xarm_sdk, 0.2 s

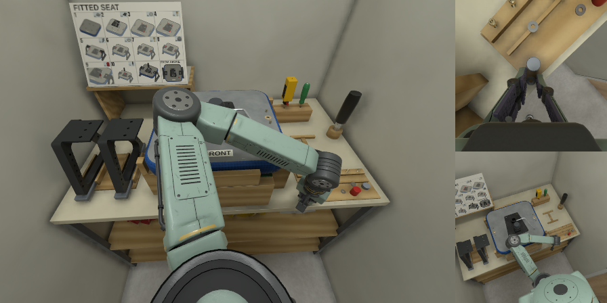R 537 -306 744, 21 -22 -95, -72 -70 0, 17. Base. Head -4 47. Camera 235 -5 1328, 68 -5 -73, -7 -100 0
arm.set_servo_cartesian([537.4, -305.8, 743.8, 179.8, -17.8, -45.6])
arm.set_gripper_position(121)
base.move(0.0, 0.0, 0.0)
head.move(-4.0, 47.0)

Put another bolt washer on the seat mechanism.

arm.set_servo_cartesian([537.4, -305.8, 757.8, 179.7, -17.8, -45.6])
arm.set_gripper_position(101)
base.move(0.0, -0.1, 0.0)
